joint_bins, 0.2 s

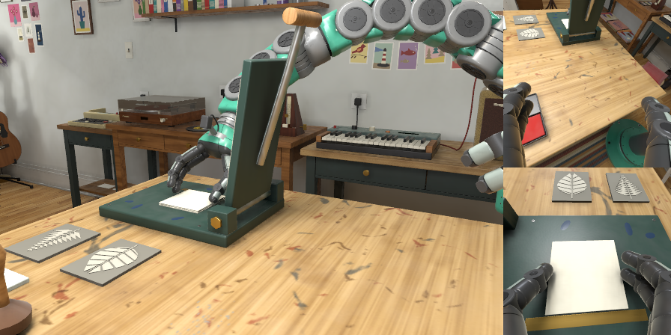R joints 2 18 8 15 44 16 -7, 870 -177 47, 49 54 -69, 79 -61 10, 83, tips 0 -51 146, 12 49 147, -12 50 147. L joints 12 5 27 21 2 27 0, 556 308 230, 29 -75 -59, -89 -44 12, 126, tips 0 75 145, 12 -74 147, -12 -74 147. Camera 837 637 308, -10 -96 -26, -99 10 -1

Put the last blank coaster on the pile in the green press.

131 126 127 128 125 129 132 179 128 127 128 128 129 128 128 129 128 128 128 128 128 128 128 128 255 128 128 128 128 128 128 128 128 128
